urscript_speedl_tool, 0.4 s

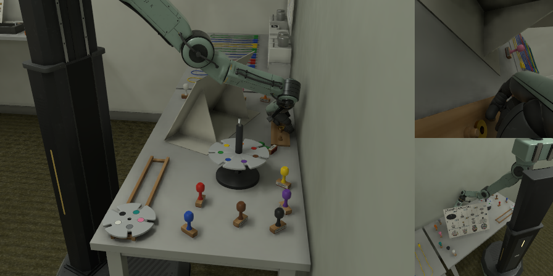R 295 718 1415, 40 89 20, -44 -1 90, 22, tips 22 27 129, 22 85 130, 8 52 90, -13 48 80. Base. Camera 728, 0 47 88, 100 0 0

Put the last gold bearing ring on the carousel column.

speedl(in_tool([0.001, 0.000, 0.000, 0.00, 0.00, 0.00]), a=5)
rq_move(221)
set_thumb([-0.001, 0.013, 0.001])
set_index([-0.001, -0.013, -0.001])
set_middle([0.000, 0.000, 0.000])
set_ring([0.000, 0.000, 0.000])
set_base([0.000, 0.000, 0.000])
